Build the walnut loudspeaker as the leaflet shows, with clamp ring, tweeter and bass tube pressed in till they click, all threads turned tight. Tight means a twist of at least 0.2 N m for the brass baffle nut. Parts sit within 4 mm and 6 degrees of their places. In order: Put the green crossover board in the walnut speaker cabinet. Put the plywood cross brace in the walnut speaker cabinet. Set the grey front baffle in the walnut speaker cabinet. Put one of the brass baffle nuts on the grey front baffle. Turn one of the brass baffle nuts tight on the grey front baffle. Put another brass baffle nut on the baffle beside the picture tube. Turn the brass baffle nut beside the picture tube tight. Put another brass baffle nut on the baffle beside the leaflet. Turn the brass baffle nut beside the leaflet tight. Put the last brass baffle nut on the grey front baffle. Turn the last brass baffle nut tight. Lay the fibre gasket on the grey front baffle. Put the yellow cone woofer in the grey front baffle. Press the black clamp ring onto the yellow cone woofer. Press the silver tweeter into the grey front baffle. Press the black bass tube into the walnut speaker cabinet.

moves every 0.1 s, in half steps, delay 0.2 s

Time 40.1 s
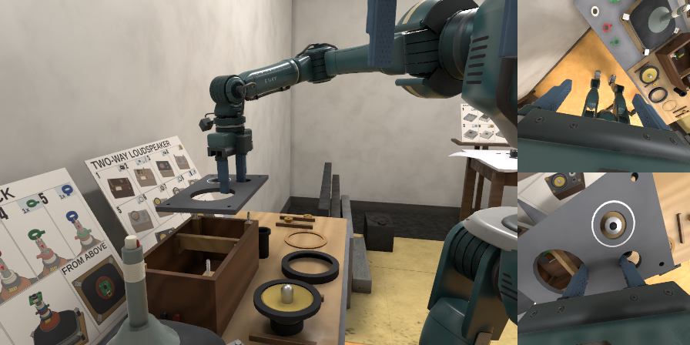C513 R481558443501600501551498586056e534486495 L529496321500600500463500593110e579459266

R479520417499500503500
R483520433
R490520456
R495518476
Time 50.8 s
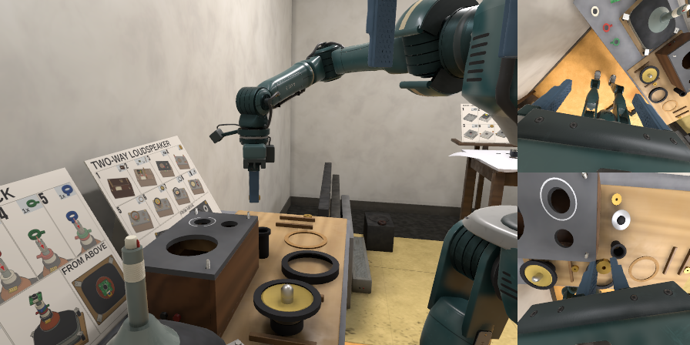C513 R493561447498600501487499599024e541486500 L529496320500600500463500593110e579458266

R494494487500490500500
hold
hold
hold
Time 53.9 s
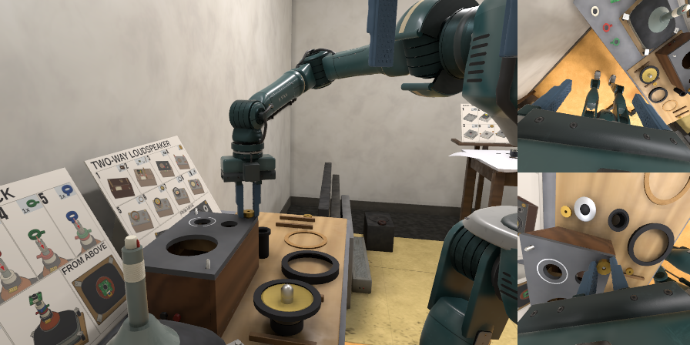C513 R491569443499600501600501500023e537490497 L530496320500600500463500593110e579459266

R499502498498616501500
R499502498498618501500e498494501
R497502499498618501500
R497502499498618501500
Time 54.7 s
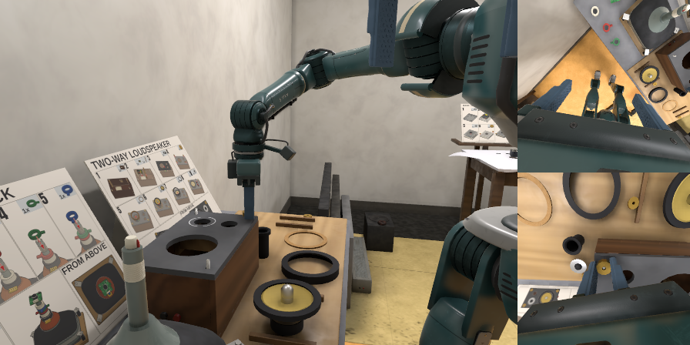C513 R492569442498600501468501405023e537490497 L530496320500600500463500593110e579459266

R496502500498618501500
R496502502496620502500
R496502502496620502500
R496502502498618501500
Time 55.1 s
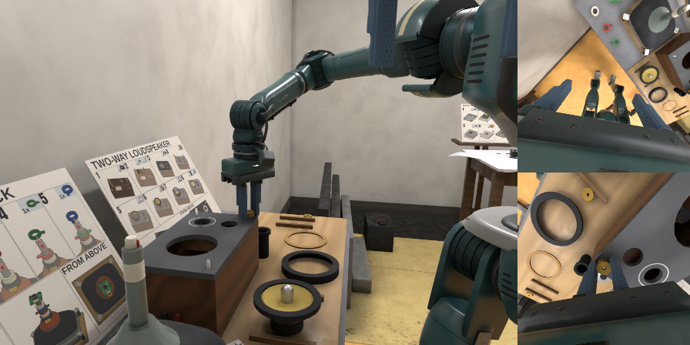C513 R491569442499600502411499455023e537491497 L530496320500600500463500593110e579459266

R498502501498610501500e497494499
R498502501498568501500
hold
hold
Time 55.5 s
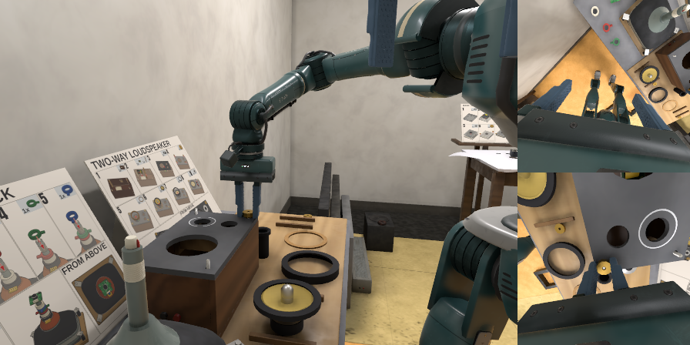C513 R491569442498600501406498535023e537490496 L530496320500600500463500593110e579459266

R499502503500500500500
hold
R501502502500500500510
hold
hold
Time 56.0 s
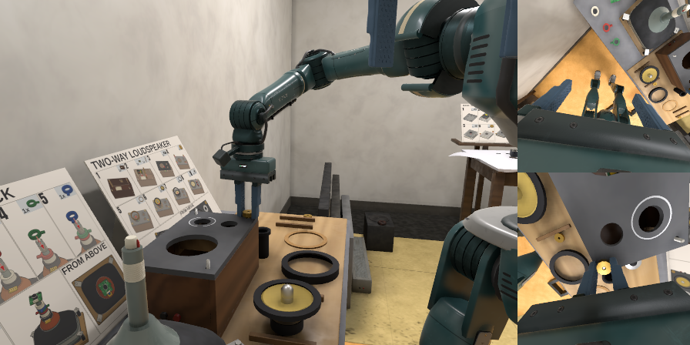C513 R491569442498600501408498539024e537490497 L530496320500600500463500593110e579459266

hold
R500500500500492500500
R500500500500452500500
R498500501500412500500
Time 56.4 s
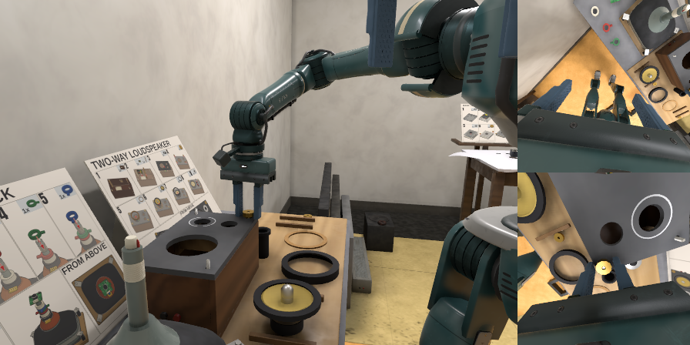C513 R491570442498600501407498537033e537490497 L529496320500600500463500593110e579459266

R500500500500394500500
R500500500501390502500
R500500500501388502500
R500500500503388501500
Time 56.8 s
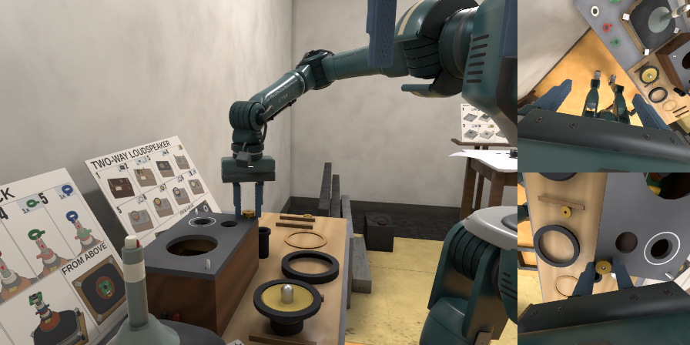C513 R491570442498600501411498455033e537490497 L529496320500600500463500593110e579459266

R500500500503388501500
R500500500500388500500
R500500500500388500500
R500500500501390502500
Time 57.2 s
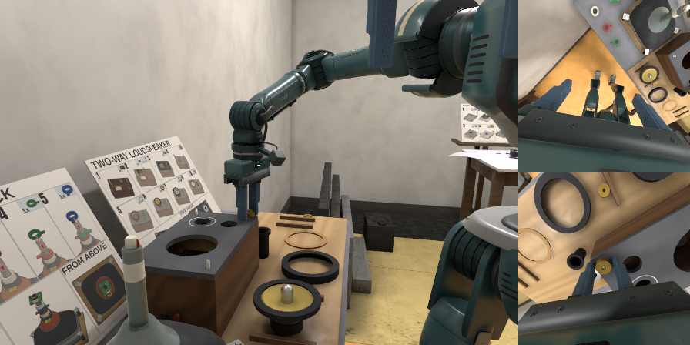C513 R491570442498600501465500406033e537490497 L529496320500600500463500593110e579459266

R500500500501390502500
R500500500503390501500e498494501
R500500500503390501500
R499498498500388500500
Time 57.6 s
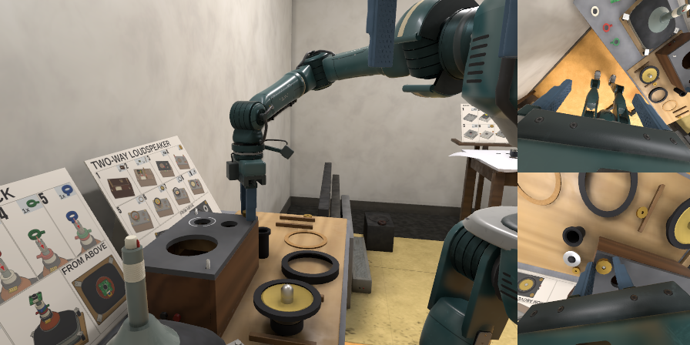C513 R491570442498600501547502412033e537490497 L529496320500600500463500593110e579459266

R500500500500390500500
R500500500501388502500
R500500500503390501500
R500500500502390499500
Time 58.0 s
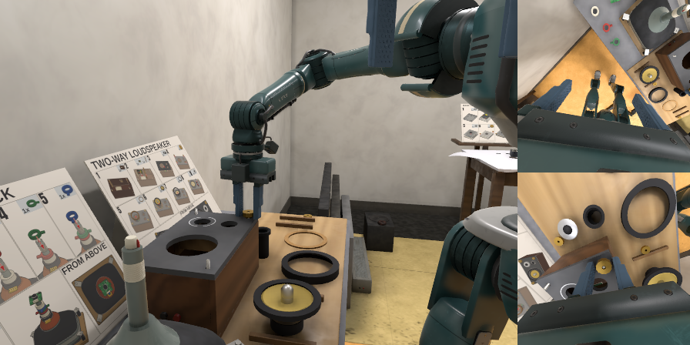C513 R491570442498600500597502477033e537490497 L529496320500600500463500593110e579459266

R500500500500388500500
R501500502500388500500e498490501
R501500502503390501500
R497500499501388502500
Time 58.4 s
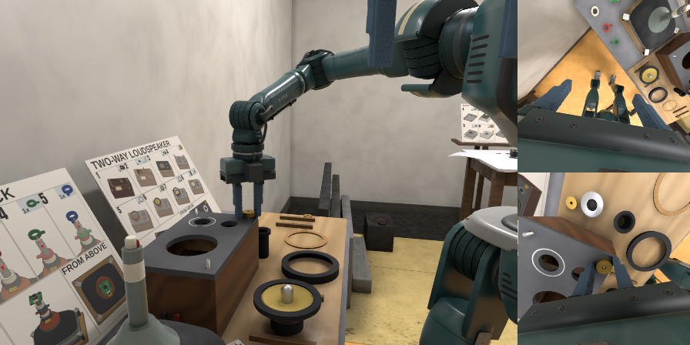C513 R491570442499600500582501557033e537489497 L529496320500600500463500593110e579459266

R500502500500388500500
R500500500503390501500
R500500500503388501500
R500500500500396500467
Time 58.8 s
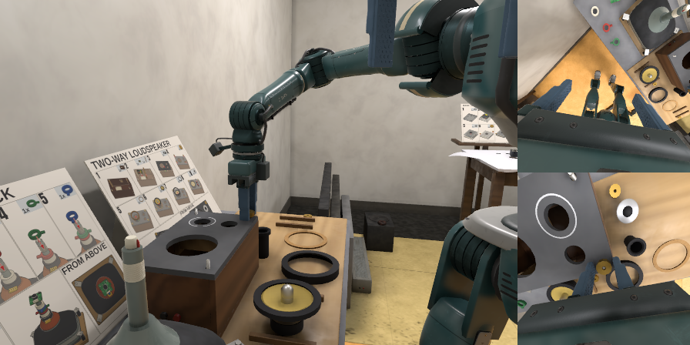C513 R491570442498600501512500599033e537489497 L529496320500600500463500593110e579459266

R500500500500436500500
hold
hold
R500500500500508500500
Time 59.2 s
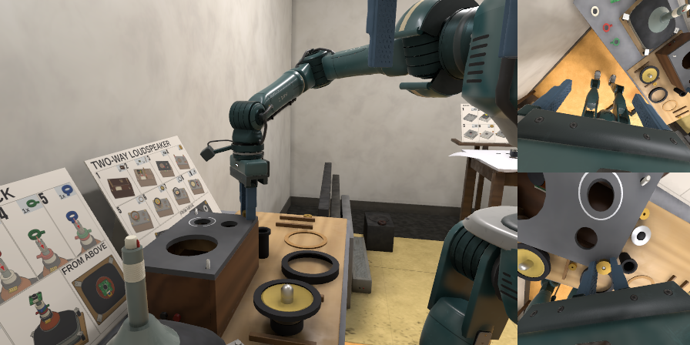C513 R491570442498600500462499593023e537489497 L529496320500600500463500593110e579459266

R500500500500548500500
R500500500500590500500
R500500500499608498500
R500500500499610498500
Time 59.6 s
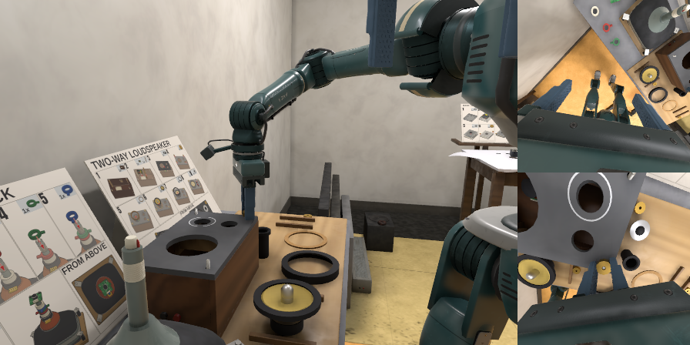C513 R491570442498600501497499600023e537489497 L529496320500600500463500593110e579459266

R500500500497610499500
R500500500497610499500
R500500500497612499500
R500500500498612501500e497494499
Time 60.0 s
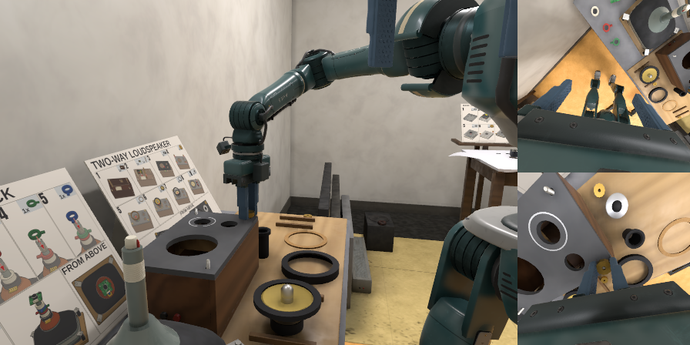C513 R491570442499600501572500569023e537490497 L529496320500600500463500593110e579459266

R499500498498612501500
R499500498498610501500
R499500498498612501500
R499500498497610499500
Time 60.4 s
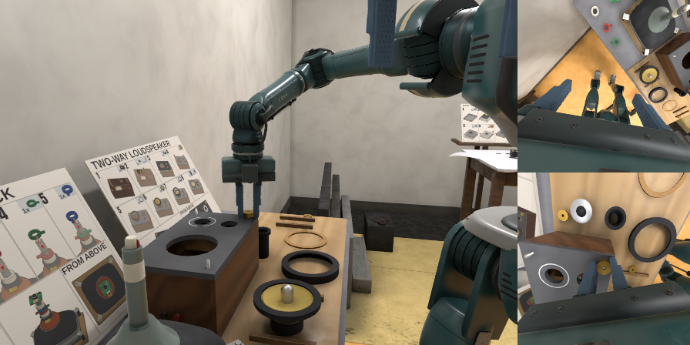C513 R491570442498600501598502481023e537489497 L530496320500600500463500593110e579459266

R499500498497612499500
R497500499498610501500
R497500499498612501500
R497500499498612501500
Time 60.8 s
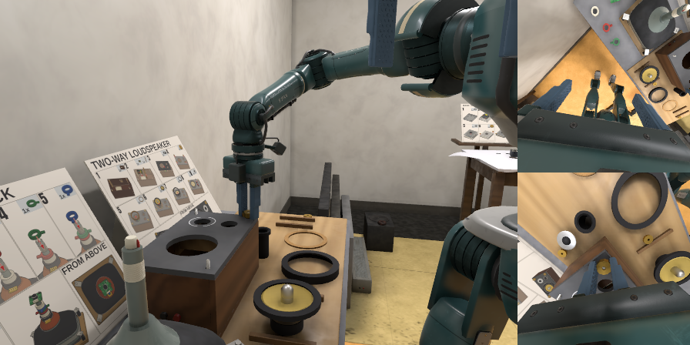C513 R491570442499600501551502414023e537490497 L530496320500600500463500593110e579459266

R497500499498612501500
R497500499498612501500
R497500499498612501500e498492501
R497500499496610502500
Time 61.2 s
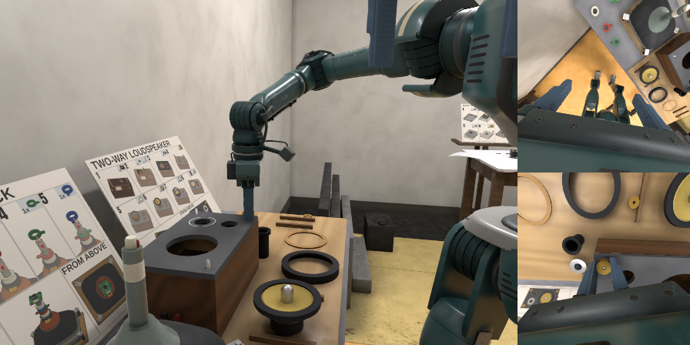C513 R491570442499600502479501402023e537491497 L530496320500600500463500593110e579459266

R498500501496610502500
R498500501498610501500
R498500501498612501500
R498500501498612501500
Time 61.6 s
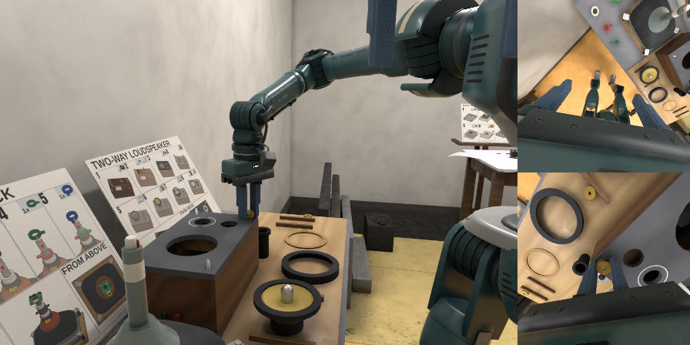C513 R491570442498600501408499460023e537490496 L529496320500600500463500593110e579459266

R498500501498610501500
R498500501498602501500
R498500501498564501500
R499500503498524501500
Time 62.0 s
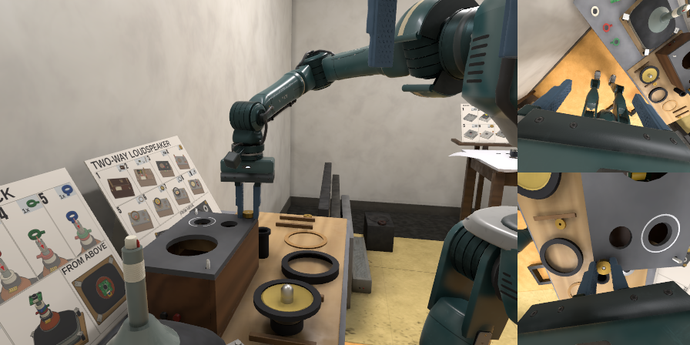C513 R491570442498600501404498529023e537490497 L529496320500600500463500593110e579459266

hold
R499500503500500500500
hold
R498500501500500500510
hold
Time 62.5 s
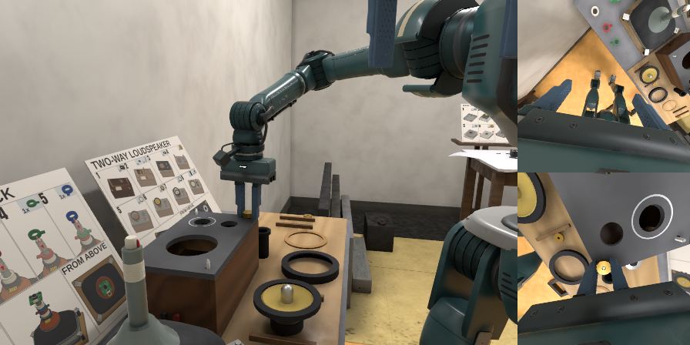C513 R491570442498600501408498539023e537490497 L530496320500600500463500593110e579459266

hold
R502500499
R502500499500492500500
R500500500500452500500
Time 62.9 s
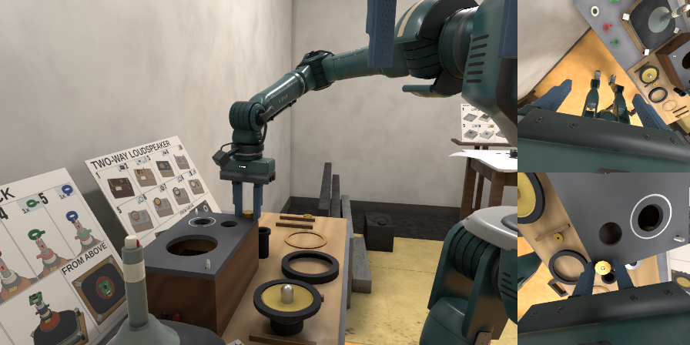C513 R491570442498600501408498539033e537490497 L529496320500600500463500593110e579459266

R500500500500410500500
R500500500502392499500
R501500502503388501500
R502500499501390502500
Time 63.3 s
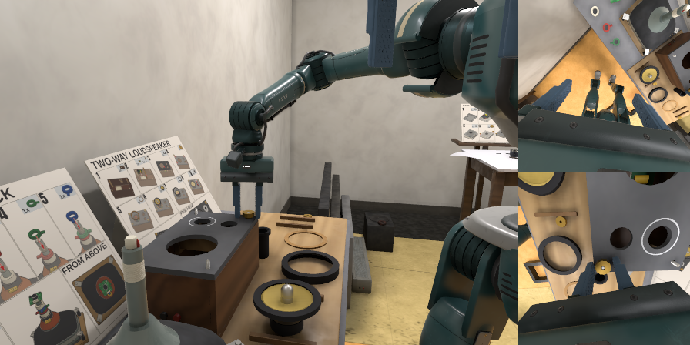C513 R491570442499600501401499484033e537491497 L529496320500600500463500593110e579459266

R502500499501390502500e498492501
R500502500501388502500
R498500501500388500500
R501500502502388499500
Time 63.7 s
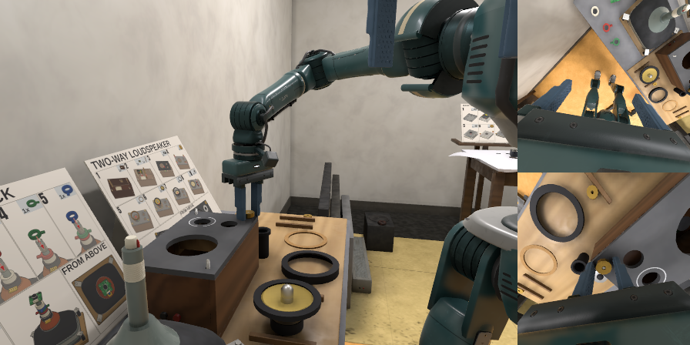C513 R491570442498600500456499410033e537490497 L529496320500600500463500593110e579459266

R500500500503390501500
R499500498501390502500
R499500498501388502500
R500500500501390502500
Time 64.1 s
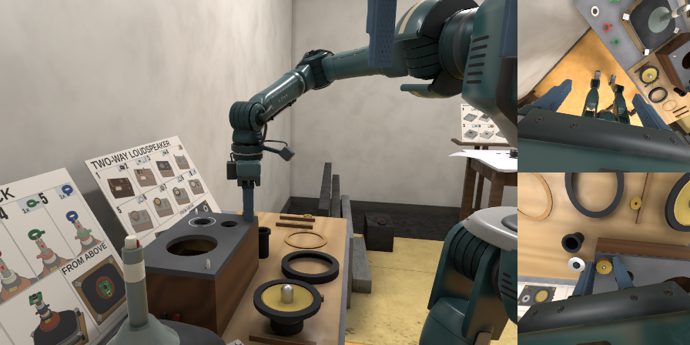C513 R491570442498600501538501407033e537490497 L529496320500600500463500593110e579459266

R500500500500390500500
R500500500502390499500
R500500500503390501500
R500500500501390502500e498490501
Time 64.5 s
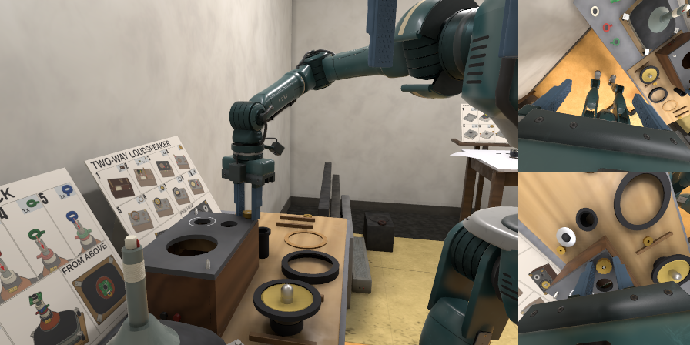C513 R491570442498600501594502467033e537490497 L529496320500600500463500593110e579459266

R501500502500390500500
R500498500500388500500
R501502502503388501500
R500500500503388501500
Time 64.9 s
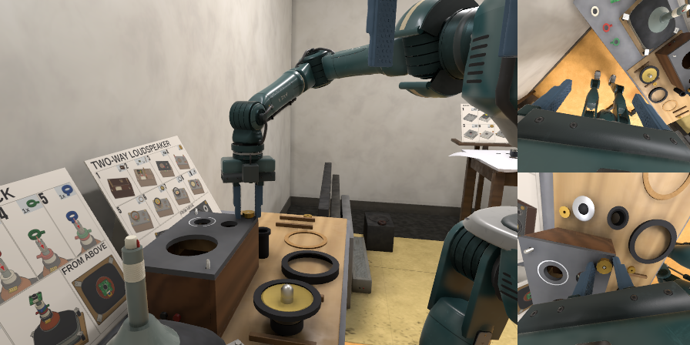C513 R491570442498600500588501548033e537489497 L529496320500600500463500593110e579459266

R500500500502390499500
R500500500500390500500
R500500500500390500500
R500500500501390502500
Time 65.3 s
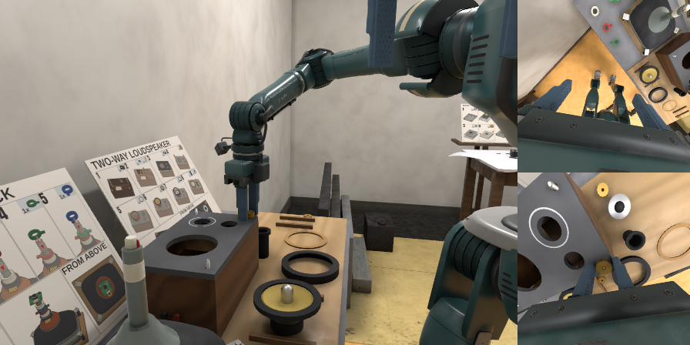C513 R491570442498600500522500597033e537489497 L529496320500600500463500593110e579459266

R500500500501396502467
R500500500500434500500
hold
hold
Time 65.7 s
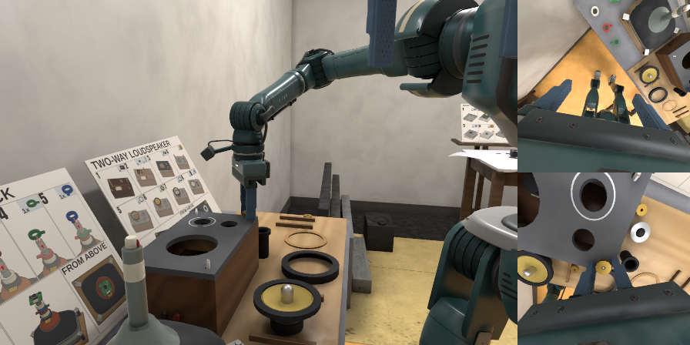C513 R491570442498600500464499593024e537489497 L529496320500600500463500593110e579459266

R500500500500508500500
R500500500500546500500
R500500500500588500500
R500500500500608500500
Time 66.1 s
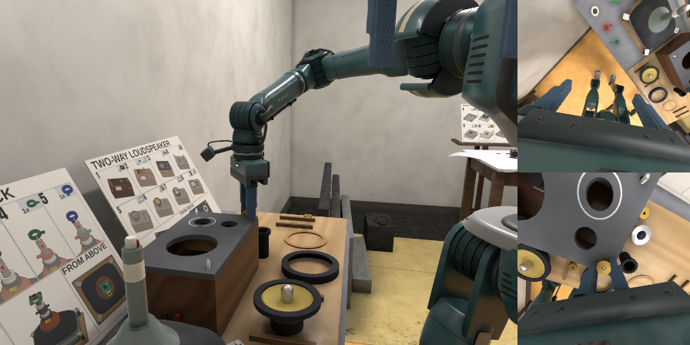C513 R491570442498600500477499597023e537490497 L529496320500600500463500593110e579459266

R500500500499612498500e497496499
R500500500499610498500
R500500500497612499500
R500500500497612499500
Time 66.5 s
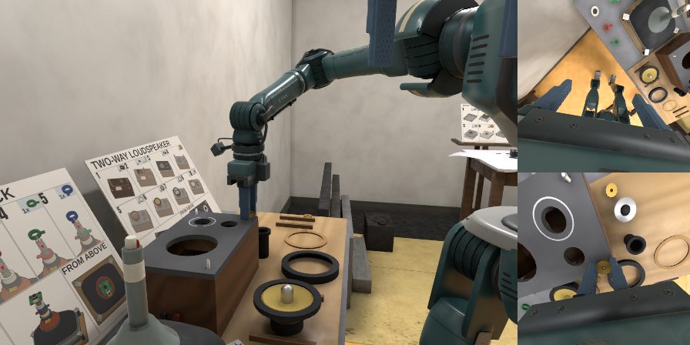C513 R491570442498600501556500583023e537489497 L529496320500600500463500593110e579459266

R500500500497612499500
R500500500498610501500
R500500500498612501500
R500500500497612499500
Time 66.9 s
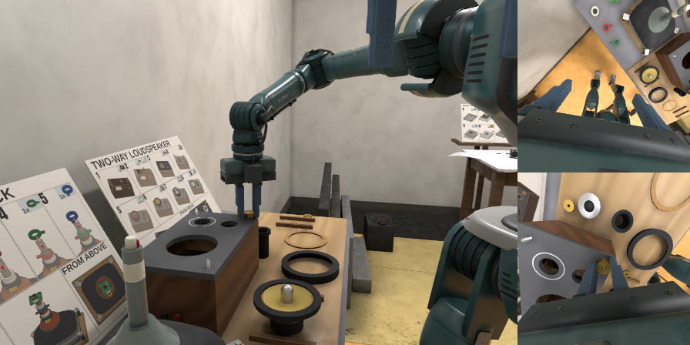C513 R491570442498600501600502502023e537490497 L529496320500600500463500593110e579459266

R500500500497610499500
R500500500497610499500e497494499
R500500500499612498500
R500500500499612498500
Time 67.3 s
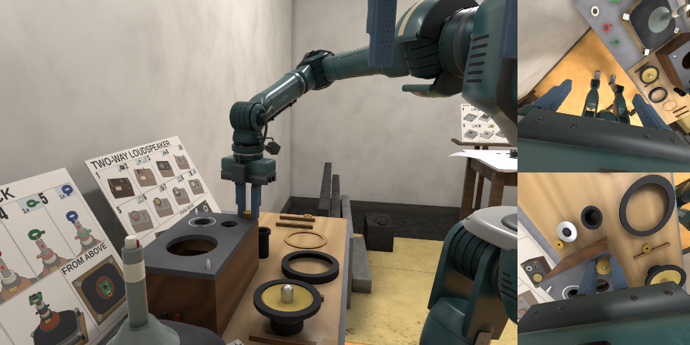C513 R491570442498600501576502435023e537490497 L530496320500600500463500593110e579459266

R498500501497612499500
R498500501497612499500
R498500501497610499500
R498500501498612501500
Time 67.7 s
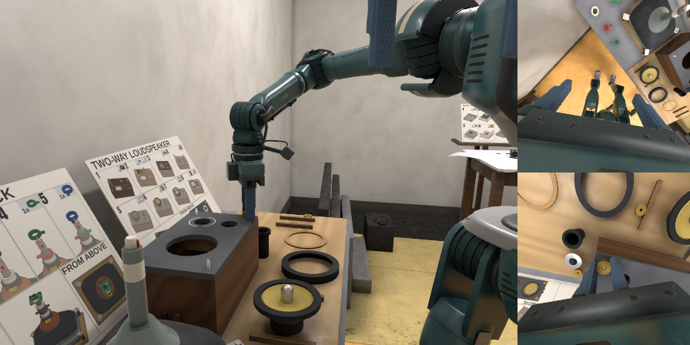C513 R491570442498600501501501400023e537490497 L530496320500600500463500593110e579459266

R498500501498610501500
R498500501497610499500
R498500501497612499500
R498500501498612501500
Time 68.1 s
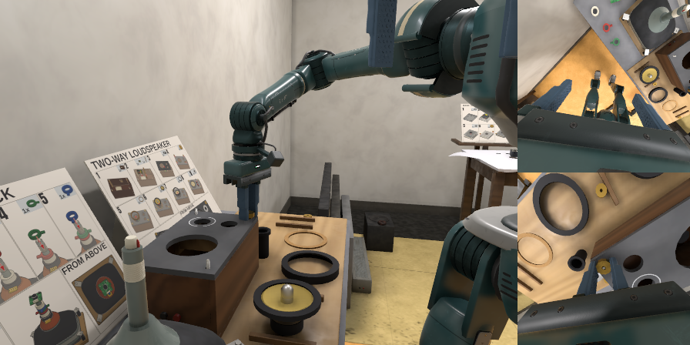C513 R491570442498600501426499433023e537490497 L530496320500600500463500593110e579459266

R498500501500610500500
R498500501498612501500e497494499
R498500501498602501500
R500500500497564499500
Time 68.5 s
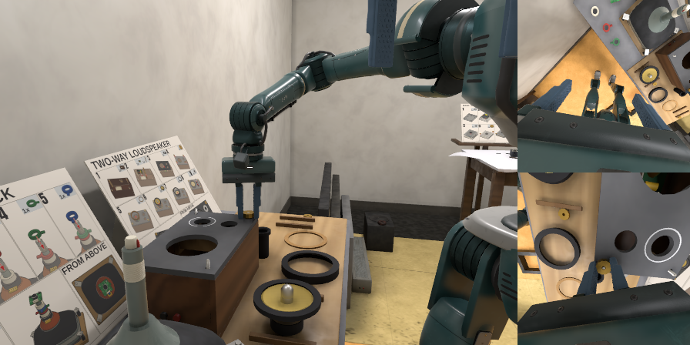C513 R491570442498600501401498511023e537490497 L530496320500600500463500593110e579459266

R500500500498522501500
R500500500500504500500
hold
hold
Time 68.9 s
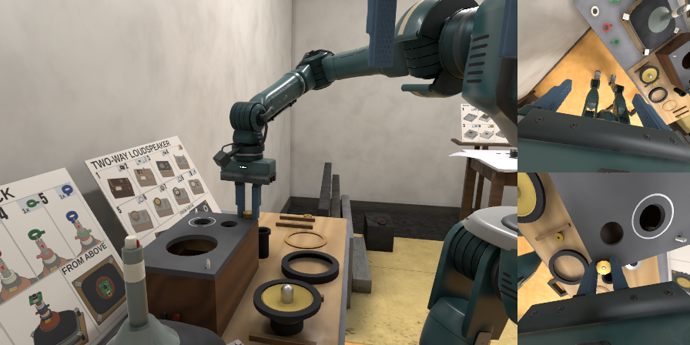C513 R491570442498600501408498539023e537490497 L529496320500600500463500593110e579459266

R500500500500500500510
hold
hold
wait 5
R500500500500492500500
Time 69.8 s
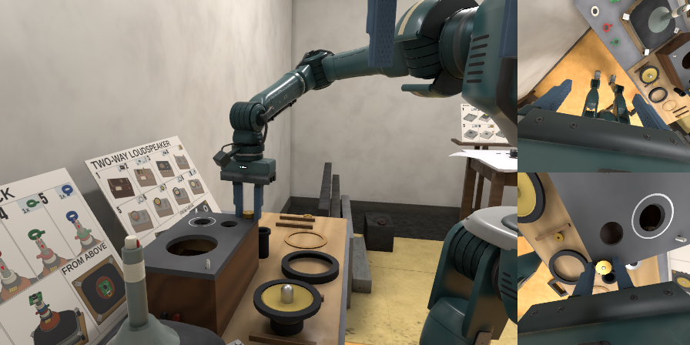C513 R491570442498600501408498539033e537490497 L529496320500600500463500593110e579459266

R500500500500450500500
R500500500500406500500
R500500500501388502500
R498500501503382501500
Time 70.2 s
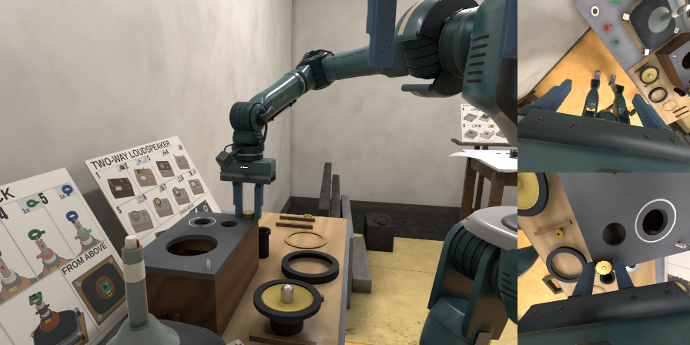C513 R491570442498600500400498503033e537490497 L529496320500600500463500593110e579459266

R500500500503382501500
R500500500501382502500
R500500500500382500500
R500500500502382499500
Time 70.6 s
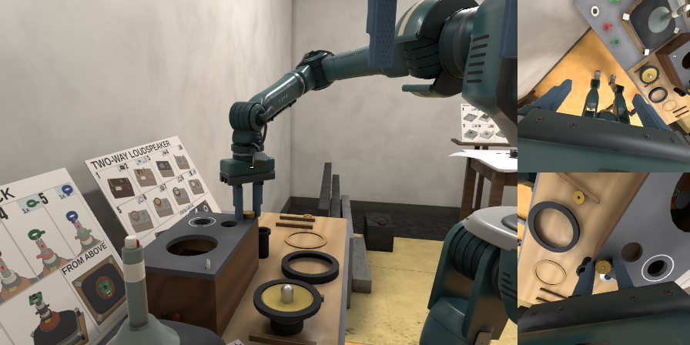C513 R491570442498600501435499424033e537490497 L529496320500600500463500593110e579459266

R500500500501382502500
R500500500501382502500e498492501
R500500500501382502500
R499498498501382502500
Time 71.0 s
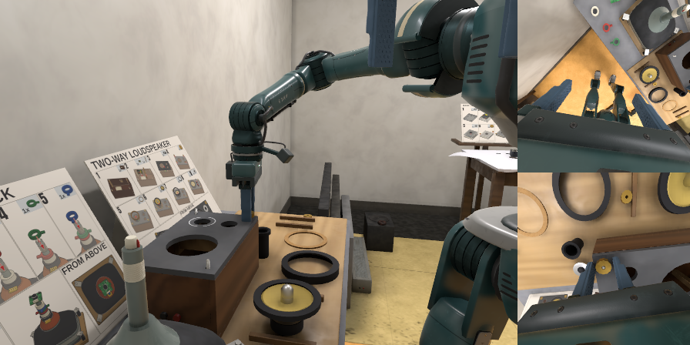C513 R491570442498600501519501402033e537490497 L529496320500600500463500593110e579459266

R501500502503382501500
R500500500502392499467
R500500500500434500500
R500500500500476500500
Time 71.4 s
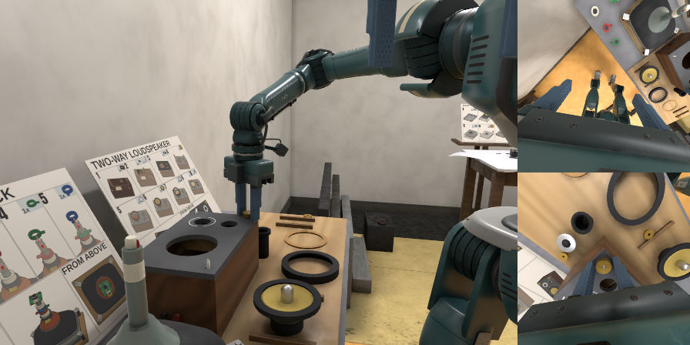C513 R491570442498600501583502444032e537490497 L529496320500600500463500593110e579459266

hold
R500500500500508500500
R500500500500550500500
R501502502500592500500
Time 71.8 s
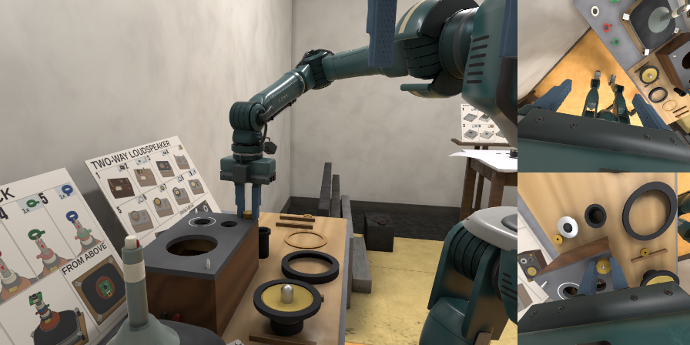C513 R491570442498600500592502461023e537490497 L529496320500600500463500593110e579459266

R501500502499608498500
R500500500497612499500
R500500500497612499500
R500500500497612499500e497494499
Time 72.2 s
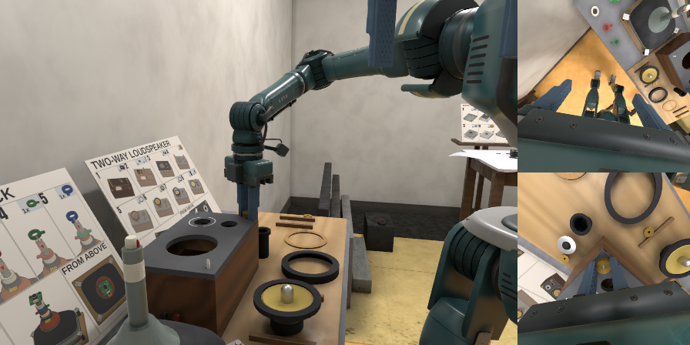C513 R491570442498600501547502412023e537490497 L529496320500600500463500593110e579459266

R500500500497614499500
R500500500497614499500
R500500500497614499500
R500500500497610499500
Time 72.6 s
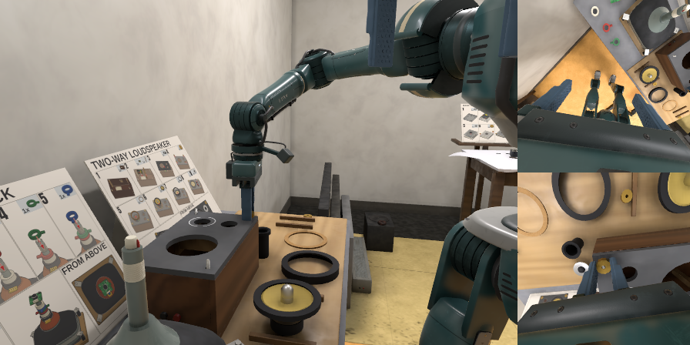C513 R491570442498600501464500407023e537490497 L529496320500600500463500593110e579459266

R500500500497594499500
R499500498498574501500
R499500498498556501500
R499500498498542501500
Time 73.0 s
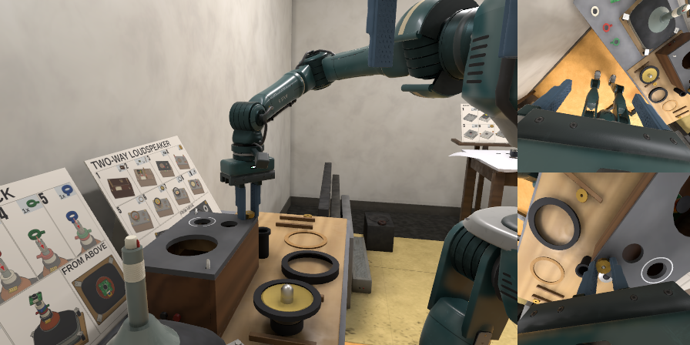C513 R491570442498600501410499457023e537490497 L529496320500600500463500593110e579459266

R499500498498524501500
hold
hold
R499500498500500500511
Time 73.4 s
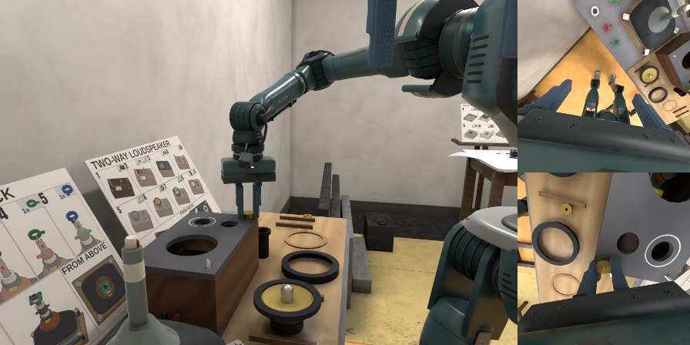C513 R491570442498600501402499481023e537490497 L529496321500600500463500593110e579459266

hold
hold
hold
hold
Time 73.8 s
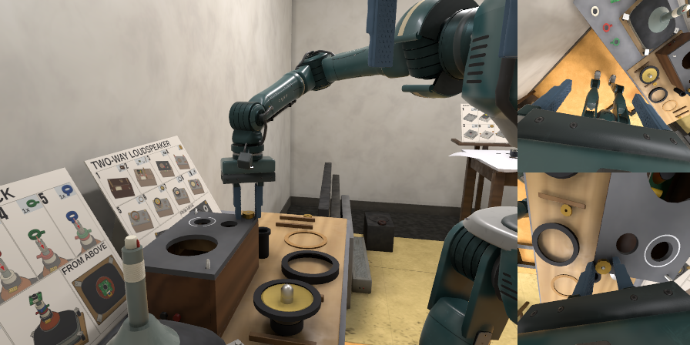C513 R491570442498600501402499481034e537490496 L529496320500600500463500593110e579459266

hold
R502476499500494500500
R506454495500480500506
R516460483500448500500
R525484474500416500500
